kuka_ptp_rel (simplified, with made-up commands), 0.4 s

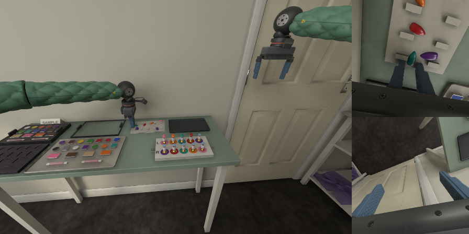R joints 129 50 -113 88 -66 99 -145, 801 -382 297, 0 0 -100, 0 100 0, 110. L joints 108 52 -110 104 -81 82 -29, 778 300 17, 0 0 -100, -98 -21 0, 22. Torso joints 448. Camera 152 6 433, 87 6 -49, 7 -100 0

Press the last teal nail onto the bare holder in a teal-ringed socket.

L: PTP_REL {A1 -0.03, A2 0.21, A3 0.12, A4 0.13, A5 -0.01, A6 -0.27, A7 -0.05}
L: GRIP(11.0)
